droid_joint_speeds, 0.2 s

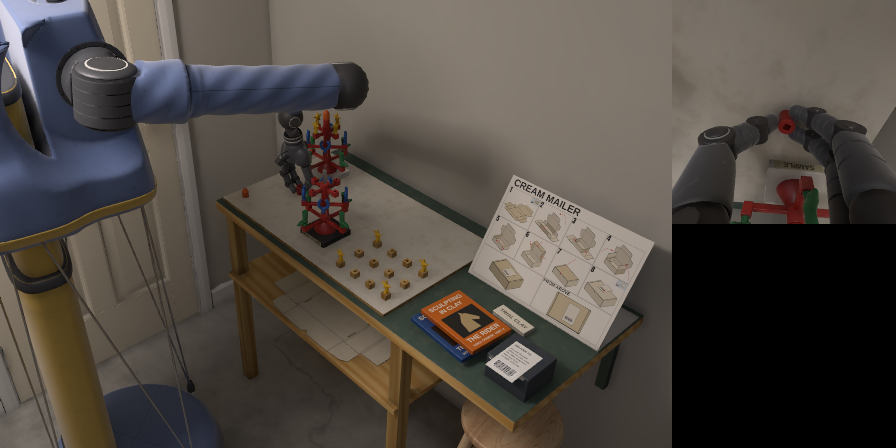R joints 82 7 -112 90 -65 -14 67, 704 133 41, 10 3 -99, -27 96 0, 11, tips 0 -18 175, 15 16 177, -15 17 177. Torso joints 878. Base. Camera -224 -1682 1300, 42 71 -57, 86 -51 -1

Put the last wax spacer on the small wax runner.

[0.07, 0.05, 0.05, 0.12, -0.07, 0.03, 0.06, 1.00, 0.000, 0.010, -0.004, 0.000, -0.009, 0.001, 0.000, -0.007, -0.001, 0.000, 0.000, 0.000, 0.00]
